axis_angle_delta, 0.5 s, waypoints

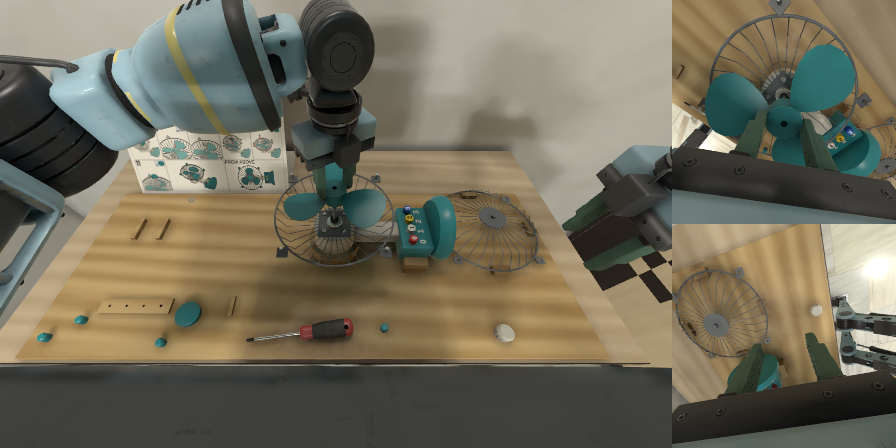R 374 -349 228, 1 1 -100, -100 7 -1, 52. L 500 3 211, -1 0 -100, 50 -87 -1, 42. Base. Head 0 55. Camera 201 0 516, 58 0 -82, 0 -100 0

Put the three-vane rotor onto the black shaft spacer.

left position: 0.0 0.1 -0.5; gripper: 3.2
base: 0.0 0.0 0.0
